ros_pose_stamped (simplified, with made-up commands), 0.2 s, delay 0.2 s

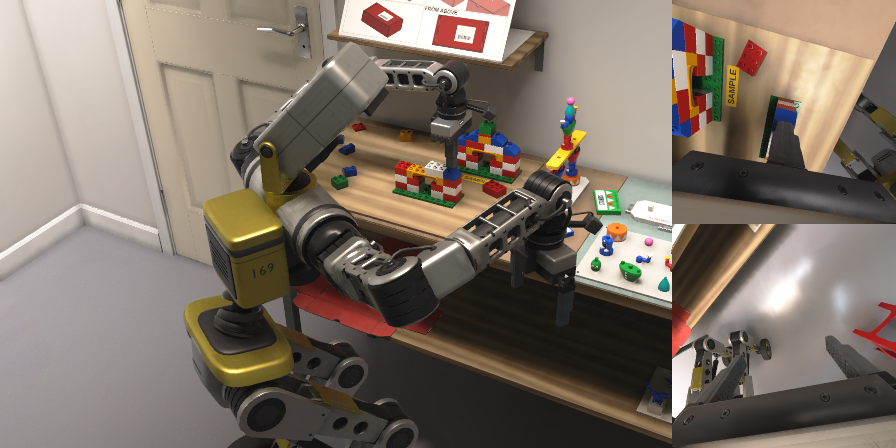R 292 -447 158, 0 0 -100, 0 -100 0, 110. L 470 94 111, 0 0 -100, -86 -51 0, 0. Base. Camera -455 -1324 1074, 34 76 -55, 89 -45 -8
right_pose: {position: {x: 0.2918, y: -0.4471, z: 0.1583}, orientation: {x: -1.000, y: 0.000, z: 0.000, w: 0.000}}
right_gripper: {position: 0.1100}
left_pose: {position: {x: 0.4701, y: 0.0940, z: 0.1113}, orientation: {x: -0.868, y: 0.497, z: 0.000, w: 0.000}}
left_gripper: {position: 0.0000}
base: {forward: 0.0000, left: 0.0000, turn_left: 0.000}

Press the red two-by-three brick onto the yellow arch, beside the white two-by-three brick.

right_pose: {position: {x: 0.2915, y: -0.4472, z: 0.1589}, orientation: {x: -1.000, y: 0.000, z: 0.000, w: 0.000}}
left_pose: {position: {x: 0.4764, y: 0.0851, z: 0.1162}, orientation: {x: -0.865, y: 0.501, z: 0.000, w: 0.000}}
left_gripper: {position: 0.0400}
